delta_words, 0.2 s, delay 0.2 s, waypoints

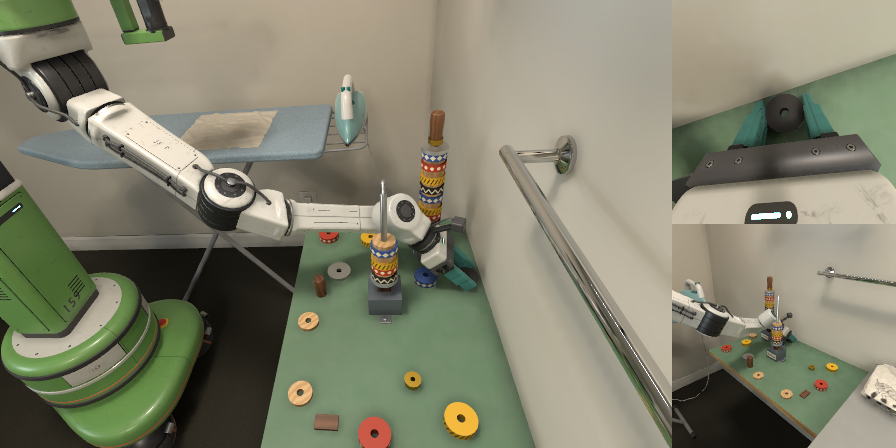R 239 621 572, 70 70 -17, -23 0 -97, 50. Base. Camera 640, -6 62 78, 100 9 0

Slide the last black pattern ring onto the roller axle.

R left 16 up 83 away 7 tipaway 0 close 10 B500500500
